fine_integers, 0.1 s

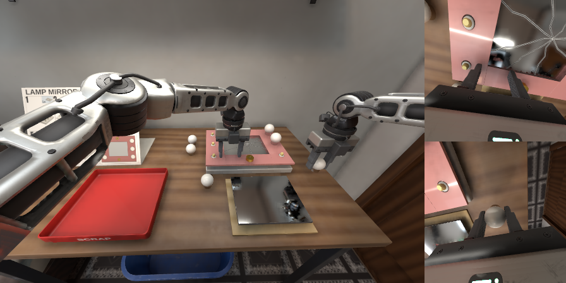R 501 -307 839, 0 0 -100, 13 -99 0, 39. L 537 -17 832, 0 0 -100, 13 -99 0, 58. Base. Head 6 35. Camera 125 9 1177, 81 8 -58, 10 -100 0
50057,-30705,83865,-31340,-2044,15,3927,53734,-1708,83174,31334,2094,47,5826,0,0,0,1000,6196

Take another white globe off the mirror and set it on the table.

50140,-30773,80431,-31349,-2037,35,2855,53738,-1695,81750,31339,2059,11,5827,-1,1,-2,1000,6190
